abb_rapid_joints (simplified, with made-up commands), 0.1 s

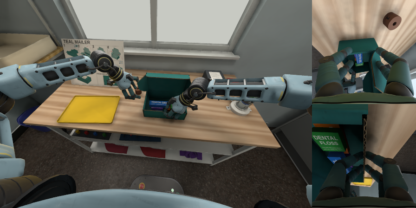R joints 105 36 -118 108 -76 44 62, 451 -27 58, 7 43 -90, -100 -2 -9, 0, tips 18 -5 129, 19 8 130, -19 7 130, -19 -6 131. L joints 102 55 -103 104 -76 59 44, 524 152 130, 22 -42 -88, 97 3 23, 52, tips 19 34 131, 19 -34 131, -19 -34 131, -19 37 131. Torso joints 606. Base. Head 6 50. Camera 129 9 521, 63 6 -77, 10 -100 0
T_ROB_R: MoveAbsJ [105.4,35.9,-117.7,108.5,-75.9,43.8,61.6], v10, fine, tool0;
T_ROB_R: g_MoveTo 0.0;
T_ROB_R: Set_thumb [18.3,-4.6,129.4];
T_ROB_R: Set_index [18.6,7.9,129.8];
T_ROB_R: Set_middle [-18.6,6.6,130.3];
T_ROB_R: Set_ring [-18.6,-5.9,130.5];
T_ROB_L: MoveAbsJ [101.9,55.5,-102.7,103.6,-76.3,58.5,43.6], v10, fine, tool0;
T_ROB_L: g_MoveTo 51.6;
T_ROB_L: Set_thumb [18.7,33.9,130.8];
T_ROB_L: Set_index [18.6,-33.9,130.9];
T_ROB_L: Set_middle [-18.6,-34.2,131.1];
T_ROB_L: Set_ring [-18.6,37.4,130.8];
Set_torso [606.2];
Set_base [0.0,0.0,0.0];
Set_head [5.6,50.4];

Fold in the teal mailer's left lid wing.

T_ROB_R: MoveAbsJ [106.2,35.4,-118.6,108.3,-75.2,43.2,61.3], v40, fine, tool0;
T_ROB_R: Set_thumb [18.3,14.3,117.6];
T_ROB_R: Set_index [18.6,-23.6,109.1];
T_ROB_R: Set_middle [-18.6,-24.3,108.3];
T_ROB_R: Set_ring [-18.6,25.4,107.2];
T_ROB_L: MoveAbsJ [103.4,54.2,-105.4,111.1,-86.3,51.5,53.2], v300, fine, tool0;
T_ROB_L: g_MoveTo 52.4;
T_ROB_L: Set_thumb [18.7,34.2,130.7];
T_ROB_L: Set_index [18.6,-34.3,130.9];
T_ROB_L: Set_middle [-18.6,-34.9,130.4];
T_ROB_L: Set_ring [-18.6,32.5,130.8];
Set_torso [604.6];
Set_base [-0.1,-0.2,0.0];
